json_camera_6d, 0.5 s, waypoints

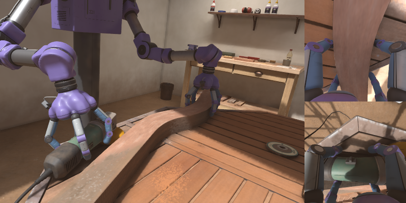R -209 138 705, 21 95 25, 91 -28 29, 112, tips 0 -66 179, 65 0 179, 0 66 179, -65 0 179. L 258 30 1174, -10 95 30, -93 2 -36, 148, tips 0 85 179, 82 0 179, 0 -82 179, -82 0 179. Camera 398, 9 -95 -30
{"right": {"position": [-0.209, 0.138, 0.705], "rotation": [-0.347, -0.166, 0.923, 0.915, -0.277, 0.294], "gripper": 0.112, "thumb": [0.000, -0.066, 0.179], "index": [0.065, 0.000, 0.179], "middle": [0.000, 0.066, 0.179], "ring": [-0.065, 0.000, 0.179]}, "left": {"position": [0.258, 0.030, 1.174], "rotation": [0.351, 0.315, -0.882, -0.931, 0.019, -0.363], "gripper": 0.148, "thumb": [0.000, 0.085, 0.179], "index": [0.082, 0.000, 0.179], "middle": [0.000, -0.082, 0.179], "ring": [-0.082, 0.000, 0.179]}}

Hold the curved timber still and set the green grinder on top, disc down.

{"right": {"position": [-0.209, 0.138, 0.705], "rotation": [-0.347, -0.166, 0.923, 0.915, -0.277, 0.294], "gripper": 0.113, "thumb": [0.000, -0.066, 0.179], "index": [0.066, 0.000, 0.178], "middle": [0.000, 0.066, 0.179], "ring": [-0.066, 0.000, 0.179]}, "left": {"position": [0.258, 0.030, 1.174], "rotation": [0.351, 0.315, -0.882, -0.931, 0.019, -0.363], "gripper": 0.141, "thumb": [0.000, 0.078, 0.179], "index": [0.080, 0.000, 0.179], "middle": [0.000, -0.081, 0.179], "ring": [-0.073, 0.000, 0.179]}}
